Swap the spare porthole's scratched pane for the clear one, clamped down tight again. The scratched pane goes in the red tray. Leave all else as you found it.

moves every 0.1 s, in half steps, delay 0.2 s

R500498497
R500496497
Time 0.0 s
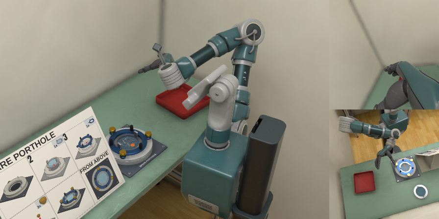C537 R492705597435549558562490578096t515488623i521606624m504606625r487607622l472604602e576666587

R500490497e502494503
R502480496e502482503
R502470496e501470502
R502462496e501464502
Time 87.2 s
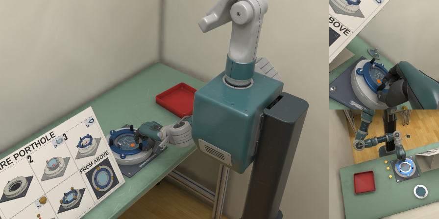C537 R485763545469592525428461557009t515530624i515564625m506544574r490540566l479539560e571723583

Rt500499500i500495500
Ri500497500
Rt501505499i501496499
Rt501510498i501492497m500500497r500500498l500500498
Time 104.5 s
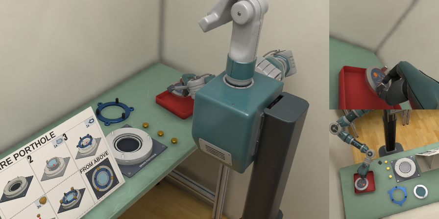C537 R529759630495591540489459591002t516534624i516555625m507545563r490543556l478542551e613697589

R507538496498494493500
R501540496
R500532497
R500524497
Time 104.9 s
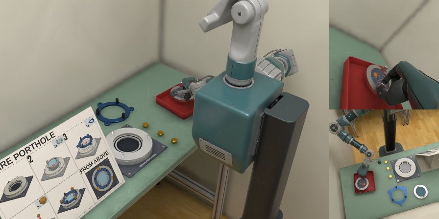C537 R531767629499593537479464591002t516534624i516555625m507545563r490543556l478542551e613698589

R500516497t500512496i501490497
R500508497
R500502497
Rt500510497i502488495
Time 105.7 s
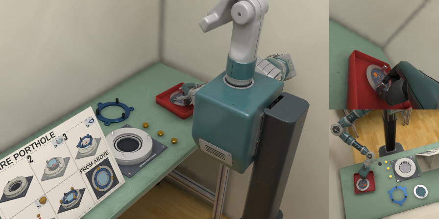C537 R530771629499593537479463591001t515534624i516556625m507545563r490543556l478542551e612701588

Rt500499500
Rt500498500i499502500
Rt500497500i499502500
Rt500494500i499505500m500500501
Rt500486500i499511499m500501503r500498503l500499501
Rt500484501m500499506r500498507l501498505
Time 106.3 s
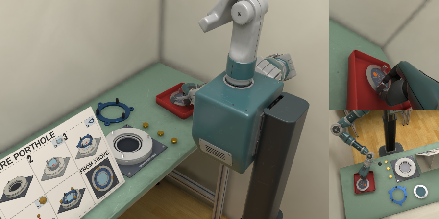C537 R531772629499593537479463591004t515533623i516560626m507545563r490543556l478542551e612701588

Rt500490501i500506500m500499504r500498506l500499504
Rt499500500m500497505r500500502l500499503
Rt500505500m500499505r500500502l501498503
Rt500505500m500500505r500500502
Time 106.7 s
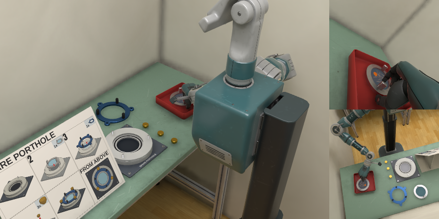C537 R531772629499593537479463591022t515520624i515569625m507543569r490540562l478540555e612701588

Rm500500502r500499503l501499502
Rm499501501r500500502
R500482497r500500502l500501501
R498462496500498500500
R498434496500494500500l500501501
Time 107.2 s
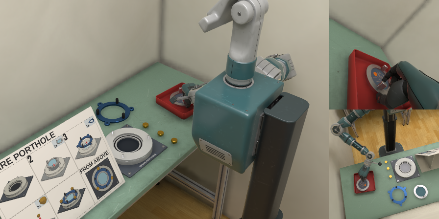C537 R531772629499593537479463591017t515524624i515569626m506543574r490540565l479538558e612700588

R496416493499488501500
R467424479499482501500
R430448460500476503500
R403476448500474503500e459538508
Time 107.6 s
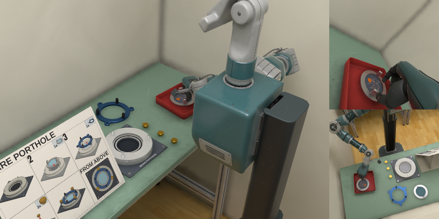C537 R530758628496593537474463589017t515524624i515569626m506544574r490540566l479539559e616692590

R396492444500474503500e446550507
R396500444500476503500e439556503
R397500443500476503500e436556500
R396498444501476501500e432552499
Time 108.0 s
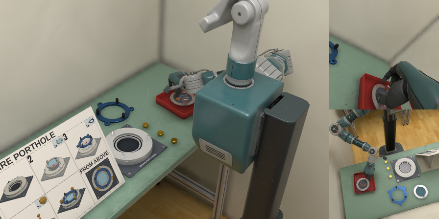C537 R513754620489593536461463584017t515524624i515569626m506544574r490540566l479539559e609699591

R394498443500476503500e429548496
R394500443500476503500e428542494
R396500444500476503500e426536493
R396500444500476503500e423530493
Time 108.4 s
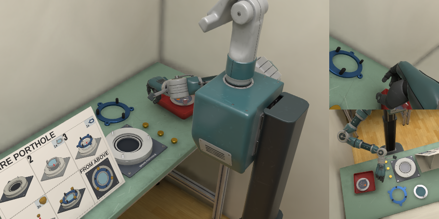C537 R488754607481593533446463575017t515524624i515569626m506544574r490540566l479539559e590712590

R396500444500474503500
R396500444500474503500
R396498444500476503500
R396498444500476503500e418510485
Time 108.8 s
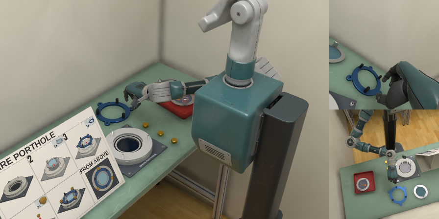C537 R466754595475592529434462565017t515524624i515569626m506544574r490540566l479539559e573718587

R396500444500476503500e419504483
R403498448500478503500e423502482
R411500451500480503500e430500480
R423506459500482503500
